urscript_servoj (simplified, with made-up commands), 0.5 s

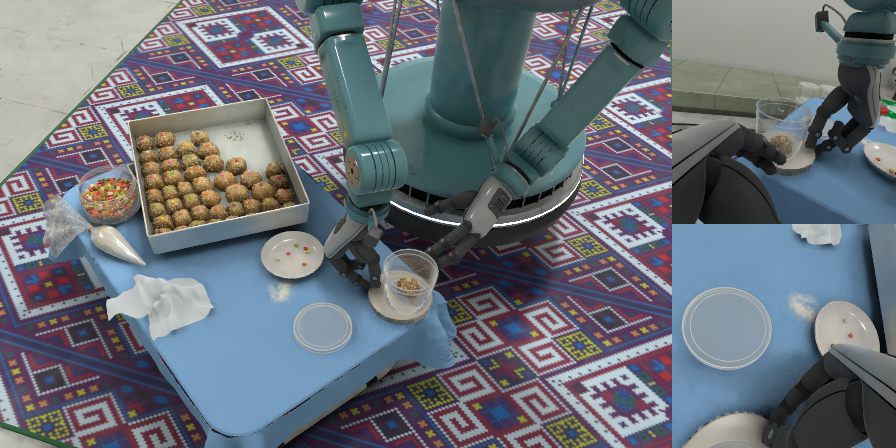R joints 30 -1 -34 57 -5 -65 130, 430 -87 21, 4 50 -86, -6 -86 -50, 0, tips 15 38 124, 16 56 125, 6 44 71. L joints 14 4 -49 42 25 32 42, 318 -13 39, 12 -77 -63, -99 -15 0, 92, tips 15 7 124, 21 -100 125, 4 -100 125. Torso joints 24. Camera 1102 39 851, -67 -18 -72, -28 96 2
right: servoj([0.5304, -0.0170, -0.5979, 0.9961, -0.0804, -1.1329, 2.2726])
right: rq_move(255)
right: set_thumb([0.015, 0.038, 0.124])
right: set_index([0.016, 0.056, 0.125])
right: set_middle([0.006, 0.044, 0.071])
left: servoj([0.2521, 0.0622, -0.8481, 0.7262, 0.4405, 0.5616, 0.7304])
left: rq_move(11)
left: set_thumb([0.015, 0.007, 0.124])
left: set_index([0.021, -0.100, 0.125])
left: set_middle([0.004, -0.100, 0.125])
set_torso([0.024])

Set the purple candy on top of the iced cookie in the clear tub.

right: rq_move(254)
right: set_thumb([0.015, 0.040, 0.124])
right: set_index([0.016, 0.055, 0.125])
right: set_middle([0.006, 0.044, 0.072])
left: rq_move(12)
